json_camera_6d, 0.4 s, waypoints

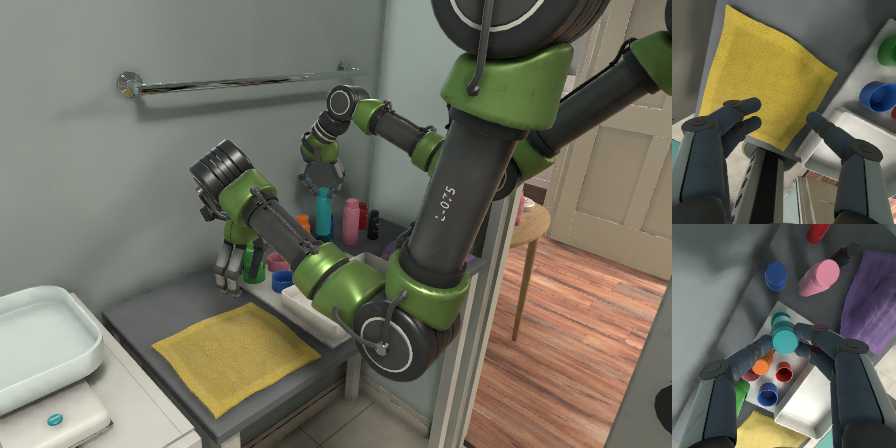R -31 -84 1162, 5 80 60, 99 2 -12, 21, tips 0 -20 145, 12 18 146, -12 18 147. L -168 100 853, -13 90 42, 39 -35 85, 49, tips 0 34 145, 12 -33 146, -12 -33 146. Base. Camera 581, 5 -91 -41
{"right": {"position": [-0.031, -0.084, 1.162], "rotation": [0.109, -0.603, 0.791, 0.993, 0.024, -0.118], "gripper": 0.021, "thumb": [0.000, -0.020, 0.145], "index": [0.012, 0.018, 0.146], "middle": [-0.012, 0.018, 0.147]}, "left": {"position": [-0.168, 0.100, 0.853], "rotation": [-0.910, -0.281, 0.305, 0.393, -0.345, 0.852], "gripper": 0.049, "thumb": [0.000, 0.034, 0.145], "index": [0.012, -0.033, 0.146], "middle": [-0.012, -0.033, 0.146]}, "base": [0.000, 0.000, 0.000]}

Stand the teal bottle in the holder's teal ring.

{"right": {"position": [-0.031, -0.083, 1.162], "rotation": [0.108, -0.601, 0.792, 0.993, 0.024, -0.118], "gripper": 0.006, "thumb": [0.000, -0.011, 0.142], "index": [0.012, 0.013, 0.145], "middle": [-0.012, 0.010, 0.144]}, "left": {"position": [-0.176, 0.195, 0.729], "rotation": [-0.928, -0.240, 0.286, 0.357, -0.347, 0.867], "gripper": 0.049, "thumb": [0.000, 0.033, 0.146], "index": [0.012, -0.033, 0.146], "middle": [-0.012, -0.033, 0.146]}, "base": [0.000, 0.000, 0.000]}
